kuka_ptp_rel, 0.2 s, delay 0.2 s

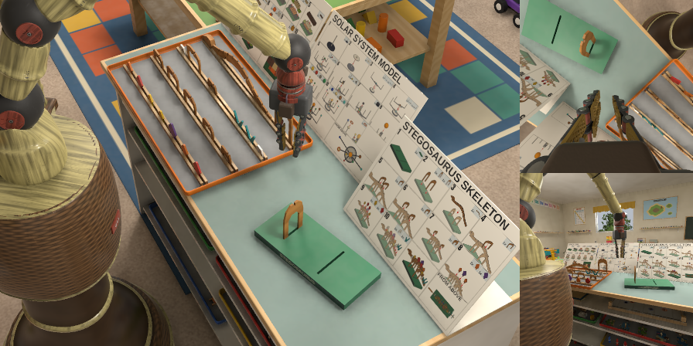R joints -18 22 27 87 0 44 116, 609 183 194, 1 0 -100, -99 15 -1, 25. Torso joints 246. Camera 743 -1068 1466, -11 67 -74, 99 16 -1

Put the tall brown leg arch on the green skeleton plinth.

PTP_REL {A1 -3.55, A2 1.00, A3 -0.50, A4 -1.35, A5 -0.24, A6 0.94, A7 -4.30}
GRIP(25.5)
